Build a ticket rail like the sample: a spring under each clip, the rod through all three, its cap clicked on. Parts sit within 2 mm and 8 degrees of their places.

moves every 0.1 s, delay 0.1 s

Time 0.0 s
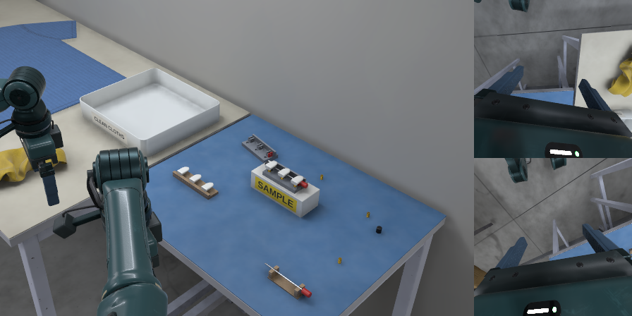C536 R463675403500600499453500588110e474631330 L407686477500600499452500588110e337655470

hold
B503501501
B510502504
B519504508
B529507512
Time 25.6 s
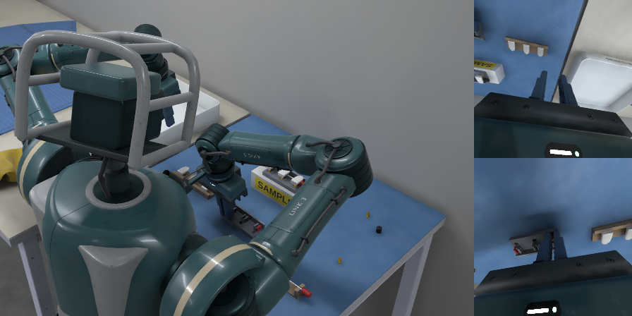C536 R497725502513598512431500572006e547651450 L459692547513598512430500571023e379653538

hold
hold
R500500500500500500512
hold
hold
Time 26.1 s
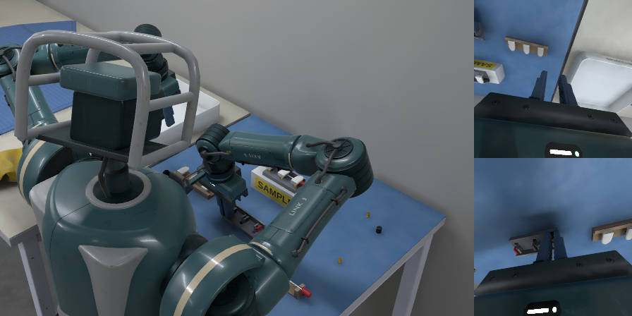C536 R498725502513598512431500572010e547651450 L459692547513598512430500571023e379653538

hold
R500495500
R500488500
R502479500
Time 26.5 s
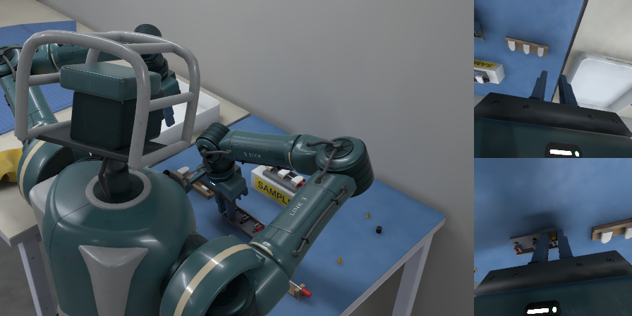C536 R498724502513598512431500572018e547651450 L459692547513598512430500571023e379653538

R505470500
R513463500500500500506
R522458500
R535464500
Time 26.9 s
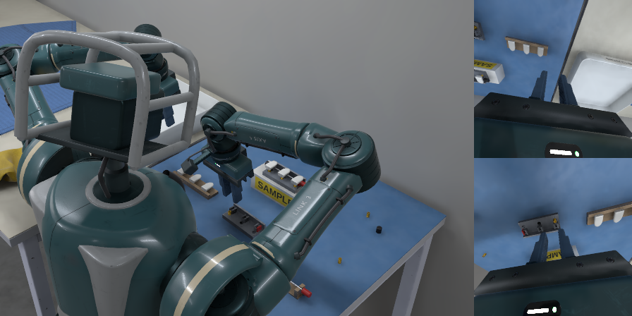C536 R501710502513598513431500572024e548646446 L459692547513598512430500571023e379653538

R548480500
R556493500e523502473
R559499500e521505474
R558500500
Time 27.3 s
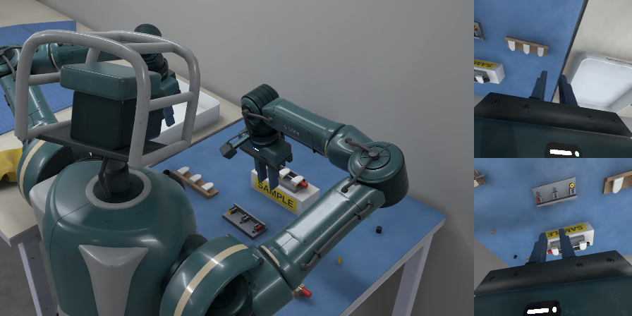C536 R523702502512598512431499572024e557643435 L459692547513598512430500571023e379653538

R558501501
R559501500500499499500
R559500500
R557500500
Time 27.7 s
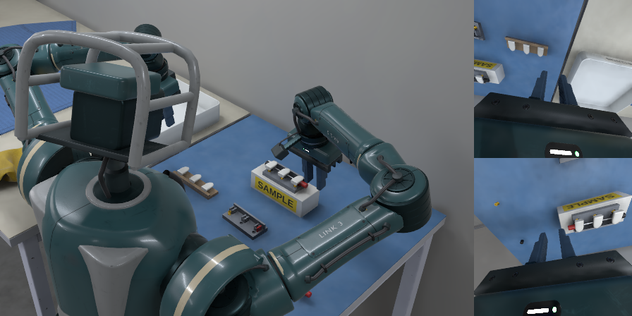C536 R548702502512598513430500572024e565647425 L459692547513598512430500571023e379653538

R553503500500500500500
R544509500
R532518500
R521526501
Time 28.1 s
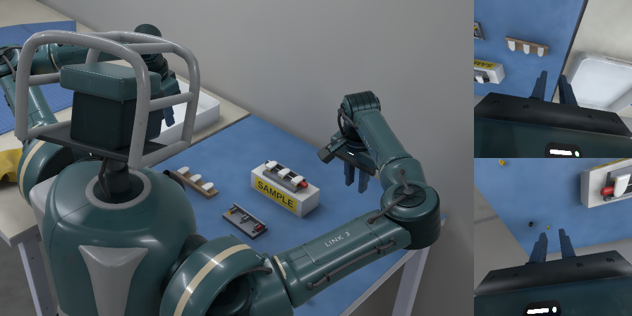C536 R569705502512599512430499571024e568652420 L459692547513598512430500571023e379653538

R515530501
R511527500
R508521500e502508499
R506514500e501504499
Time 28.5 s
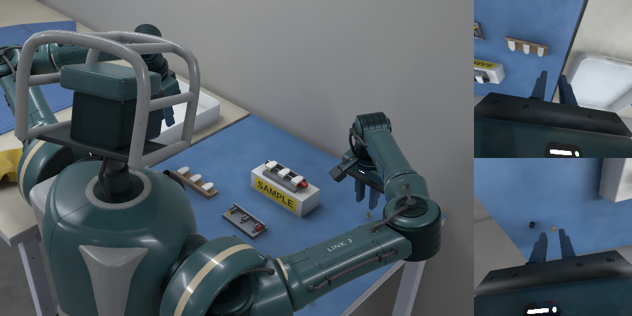C536 R575717502512599512430500571024e570658420 L459692547513598512430500571023e379653538

Re500501500
R500501500
hold
hold
R500505503500500500496
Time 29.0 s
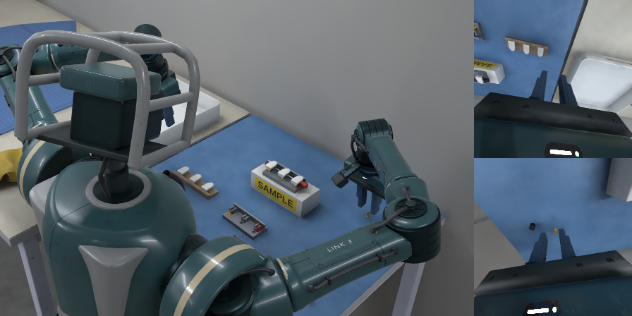C536 R576719502512598512430500572024e570659420 L459692547513598512430500571023e379653538

R500511505
R500514504500500500495
R501513502
R501511502
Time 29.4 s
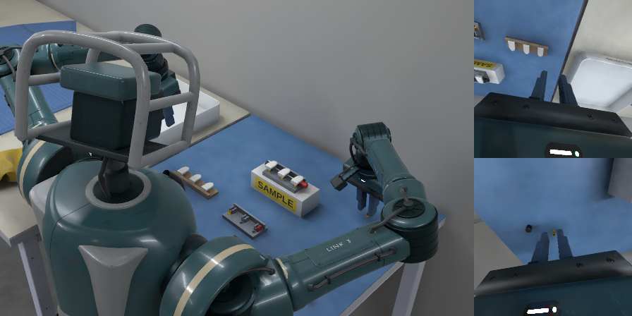C536 R576723503512598512430500571018e570661422 L459692547513598512430500571023e379653538

R500509501
R500505500
hold
R500500500
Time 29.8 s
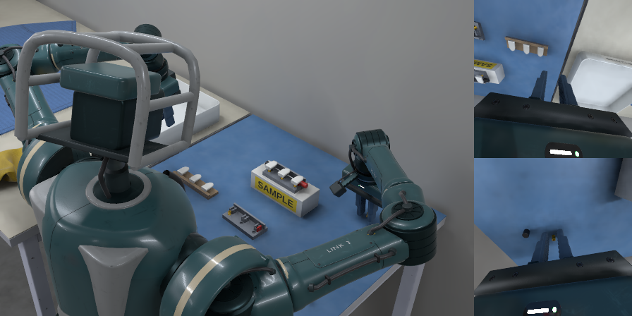C536 R577727504512598513430500572018e570663422 L459692547513598512430500571023e379653538

R500500500500500500496
hold
R500500500500500500496
hold
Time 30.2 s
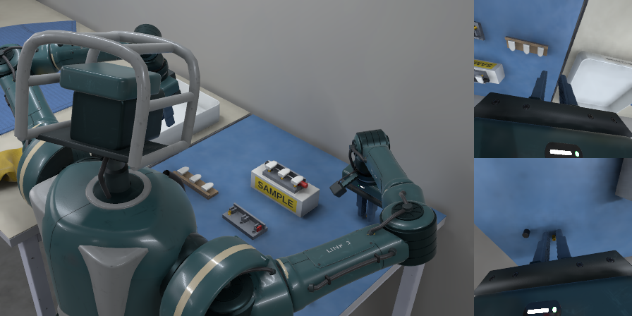C536 R577727504512598513430500572014e570663422 L459692547513598512430500571023e379653538

R500500500500500500497
hold
hold
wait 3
R500490500
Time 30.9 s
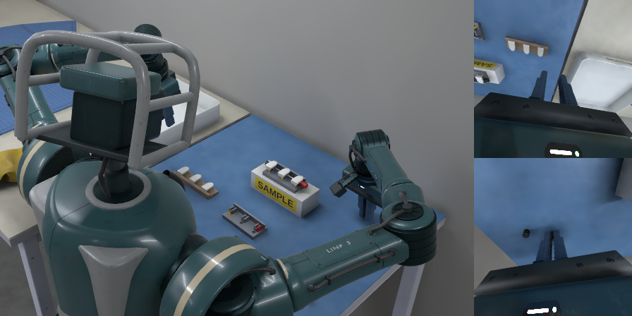C536 R577727504512598513430500572006e570663422 L459692547513598512430500571023e379653538

R499480500
R496471500
R492466499
R483458498
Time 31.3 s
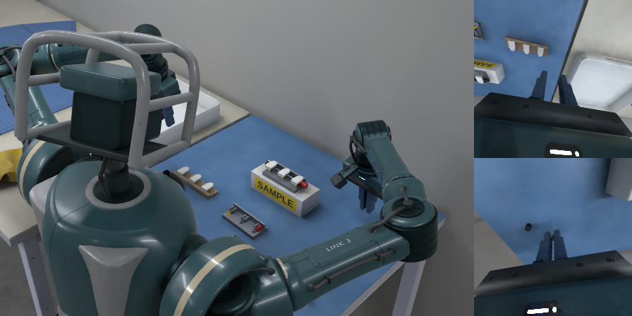C536 R576719504512598513430500572006e569660422 L459692547513598512430500571023e379653538

R472455496
R456469494e494477498
R443488492
R437498492
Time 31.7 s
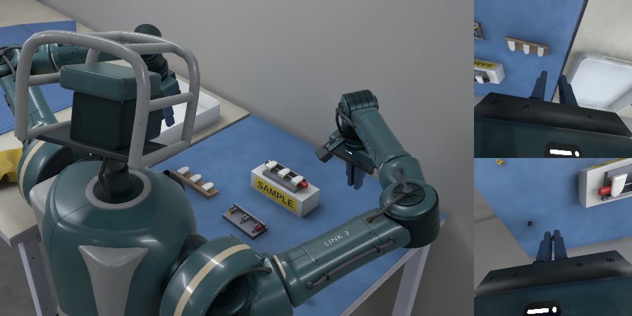C536 R564703502512598513430499572006e567650421 L459692547513598512430500571023e379653538

R436500492
R437501491
R437501491500501501500
R438501492
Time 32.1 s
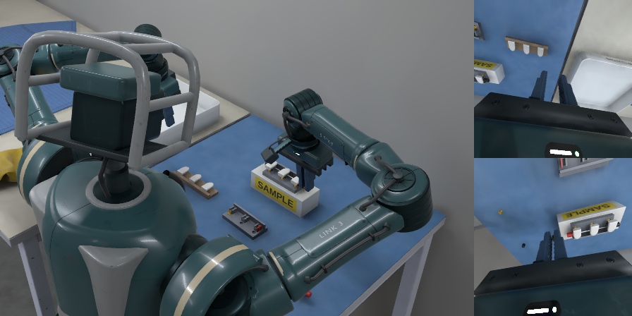C536 R537702499513598513430500572006e564646425 L459692547513598512430500571023e379653538

R441503493e480488524
R453511494
R466520495
R478528497
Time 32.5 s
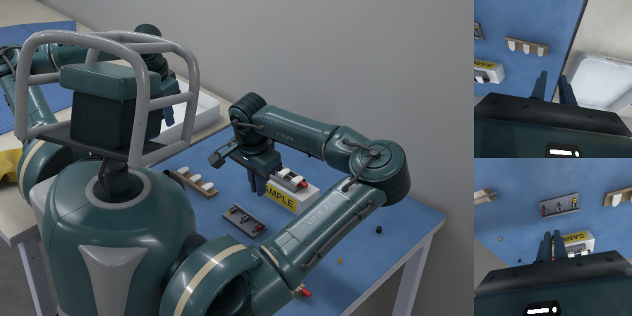C536 R512704496513598513431500572006e556642434 L459692547513598512430500571023e379653538

R484531498
R489527499
R492521499
R496511499
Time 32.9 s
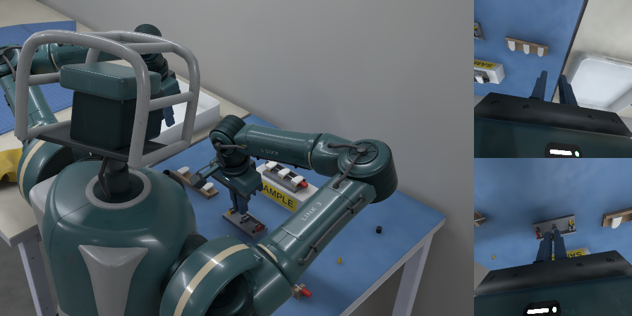C536 R504716495513598513431499572006e554646441 L459692547513598512430500571023e379653538

R498504500
hold
hold
R501504500
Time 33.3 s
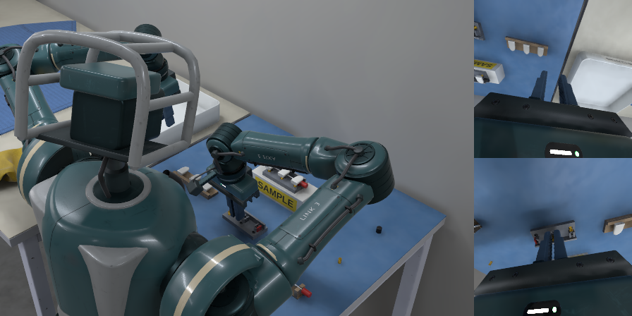C536 R503719494512598513431499572006e553648442 L459692547513598512430500571023e379653538

R502509500
R502511500499501500500
R501509501
R501506501500500500500
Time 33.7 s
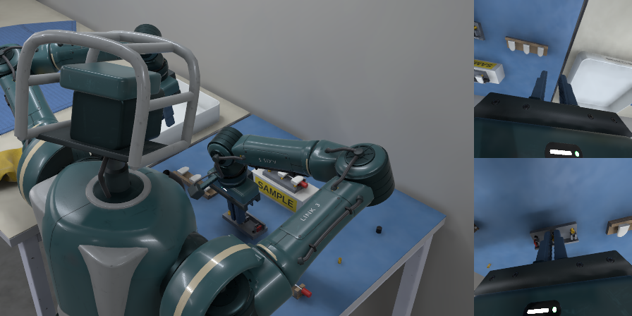C536 R504722494513598512431500573006e554649442 L459692547513598512430500571023e379653538

R501504501
R501503501
R501502501
R501503501
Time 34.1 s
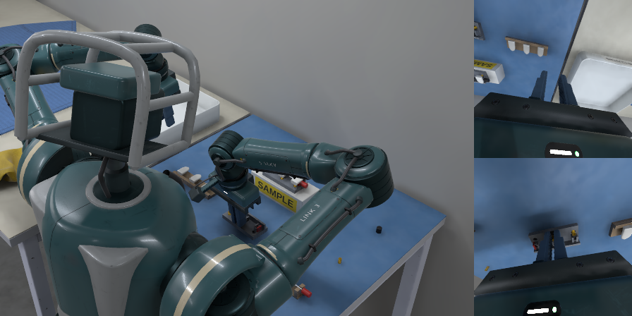C536 R504724495512598512431500573006e554651443 L459692547513598512430500571023e379653538

R501504501
hold
hold
hold
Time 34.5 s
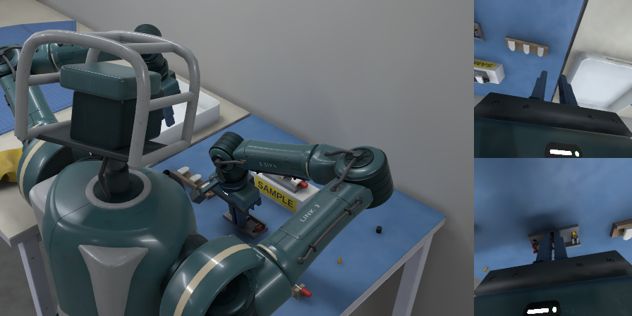C536 R504725495513598512431500573006e554651443 L459692547513598512430500571023e379653538

R500500500500500500512
hold
hold
hold
R500495500
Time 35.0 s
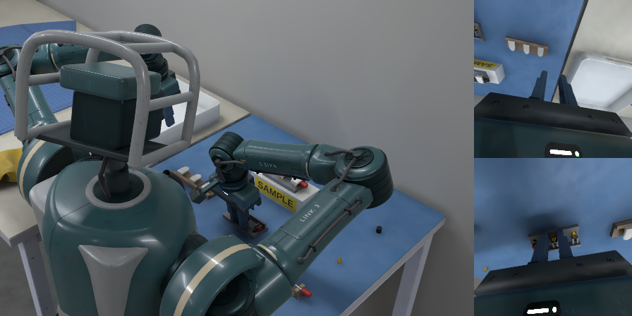C536 R504725495513598512431500573018e554651443 L459692547513598512430500571023e379653538

R500487500
R505481498500500500506
R512480493
R525485485
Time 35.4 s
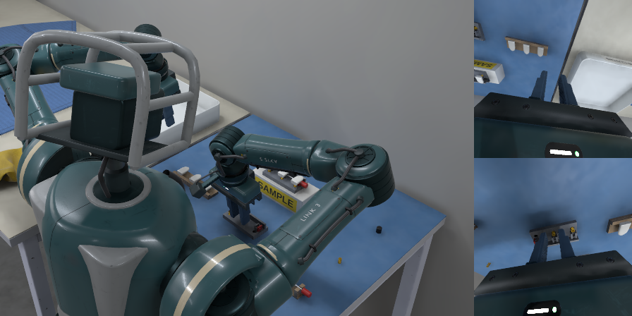C536 R505720495513598512431500573024e554649441 L459692547513598512430500571023e379653538

R540493478e525495461
R549499473500499500500
R552500471
R552500470
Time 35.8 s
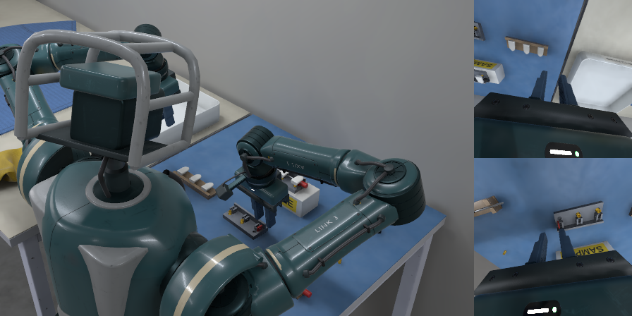C536 R521717486512598513431499572024e564647425 L459692547513598512430500571023e379653538

R553500470
R551500471
R547500473499499499500e508507450
R538503479e504506462
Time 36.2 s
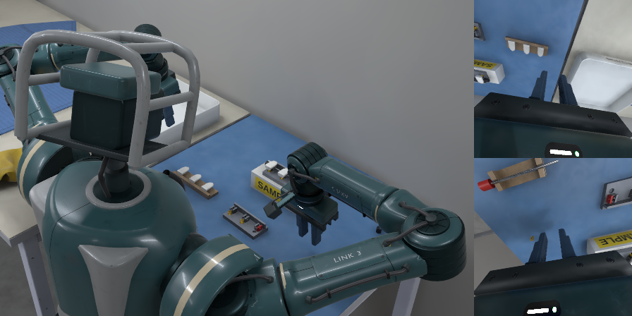C536 R543716473512598513431499572024e573652401 L459692547513598512430500571023e379653538

R524508487e502506478
R511509494
R504505498
hold
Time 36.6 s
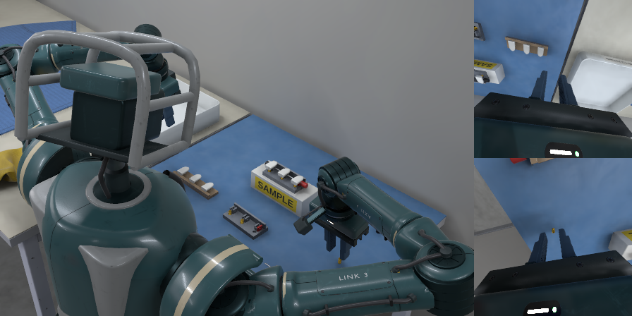C536 R555719466512599512430500571024e574654390 L459692547513598512430500571023e379653538

hold
hold
R500505502500500500496
R501510503
